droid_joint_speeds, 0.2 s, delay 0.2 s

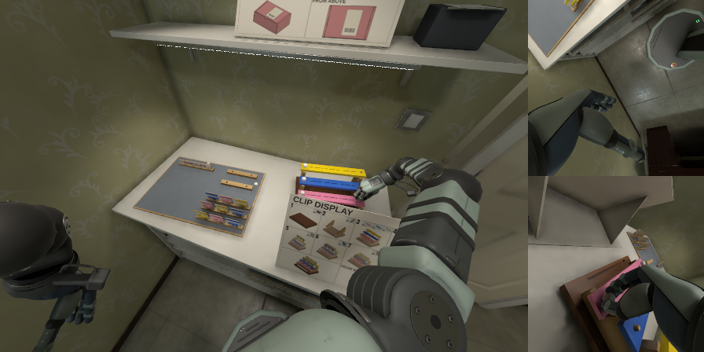R joints 111 73 6 46 -3 -78 -135, 340 -608 97, 4 1 -100, 32 95 2, 12, tips 13 26 104, 20 48 106, 5 51 106, -8 36 47. L joints 162 23 40 133 70 -51 -32, 265 248 338, -71 44 -55, -62 0 79, 81, tips 13 10 103, 18 -89 104, 3 -90 105, -11 -90 102. Torso joints 824. Base. Head -26 47. Camera 125 -37 717, 61 -29 -73, -43 -90 0

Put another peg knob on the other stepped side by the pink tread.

[-0.10, 0.00, 0.09, -0.02, -0.01, 0.01, 0.00, 1.00, 0.000, 0.000, 0.000, 0.000, 0.000, 0.000, 0.000, 0.000, 0.000, 0.000, 0.000, 0.000, 0.00, 0.00, 0.00, 0.00, 0.00, 0.00, 0.00, 0.00, 0.000, 0.000, 0.000, 0.000, 0.000, 0.000, 0.000, 0.000, 0.000, 0.000, 0.000, 0.000, 0.000, 0.000, 0.000, 0.00, 0.00, 0.00]
